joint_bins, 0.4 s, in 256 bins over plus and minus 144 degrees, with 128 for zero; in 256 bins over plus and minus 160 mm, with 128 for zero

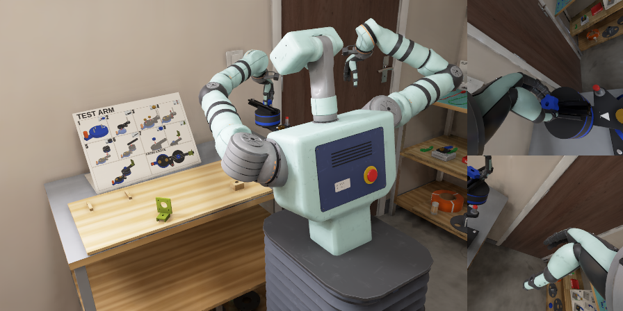R joints 147 118 -88 133 -131 131 -162, 340 -368 322, 0 0 -100, 91 -42 0, 75, tips 13 -4 104, 18 84 106, 4 82 106. L joints 116 18 -69 57 112 -76 37, 569 -164 233, 1 0 -100, -62 78 -1, 25, tips 12 -20 105, 20 -58 105, 5 -58 105. Torso joints 194. Base. Camera -697 695 692, 80 -44 -41, -50 -86 -5

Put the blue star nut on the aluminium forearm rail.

128 128 128 128 128 128 128 239 128 135 129 128 123 129 128 124 128 128 128 128 128 128 128 128 33 128 134 129 128 126 128 128 126 128 128 128 128 128
